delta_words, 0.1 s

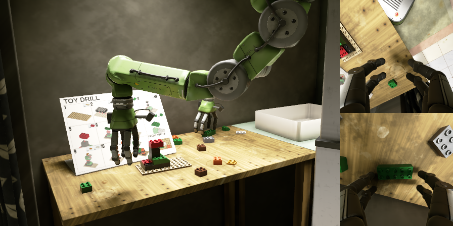R 165 395 1512, -10 99 7, -63 -1 -78, 95, tips 19 -55 147, 18 56 147, -18 56 147, -18 -56 147. L -141 306 878, 0 100 0, -14 0 -99, 48, tips 18 32 146, 18 -32 147, -18 -31 147, -18 31 146. Base. Camera 427, -1 20 98, 100 4 0

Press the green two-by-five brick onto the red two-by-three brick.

R down 9 near 1 tipaway 0 open 1t500500500i500500500m500500500r500500500 L right 0 tipaway 0 close 1t500500500i500500500m500501499r500500500 B500500500
